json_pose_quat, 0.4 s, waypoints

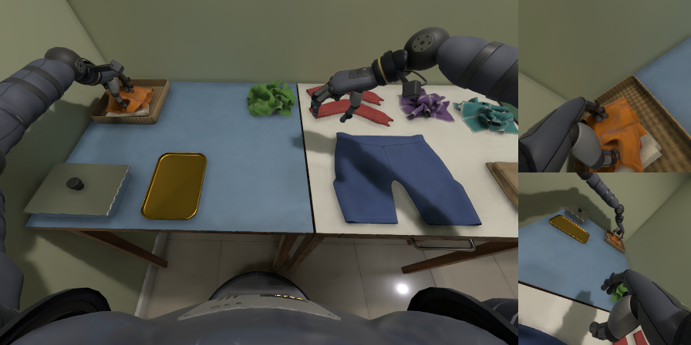R 559 -191 122, 4 13 -99, 26 96 14, 60, tips 15 9 124, 24 84 125, 7 84 126, -10 40 66, -21 39 59. L 736 459 43, 8 1 -100, -99 -7 -8, 57, tips 15 -11 124, 24 -83 125, 6 -83 126, -10 -40 66, -21 -39 60. Base. Head 0 57. Camera 120 0 515, 54 0 -84, 0 -100 0
{"right": {"position": [0.559, -0.191, 0.122], "rotation": [0.009, 0.131, 0.989, 0.069], "gripper": 0.060, "thumb": [0.015, 0.009, 0.124], "index": [0.024, 0.084, 0.125], "middle": [0.007, 0.084, 0.126], "ring": [-0.010, 0.040, 0.066], "little": [-0.021, 0.039, 0.059]}, "left": {"position": [0.736, 0.459, 0.043], "rotation": [0.031, -0.732, 0.680, -0.029], "gripper": 0.057, "thumb": [0.015, -0.011, 0.124], "index": [0.024, -0.083, 0.125], "middle": [0.006, -0.083, 0.126], "ring": [-0.010, -0.040, 0.066], "little": [-0.021, -0.039, 0.060]}, "base": [0.000, 0.000, 0.000], "head": [-0.001, 1.000]}

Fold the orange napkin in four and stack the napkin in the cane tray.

{"right": {"position": [0.559, -0.191, 0.123], "ring": [-0.010, 0.041, 0.066], "little": [-0.021, 0.040, 0.058]}, "left": {"position": [0.731, 0.459, 0.069], "rotation": [0.033, -0.783, 0.620, -0.027], "gripper": 0.021, "thumb": [0.015, -0.029, 0.124], "index": [0.024, -0.062, 0.125], "middle": [0.006, -0.061, 0.126]}}
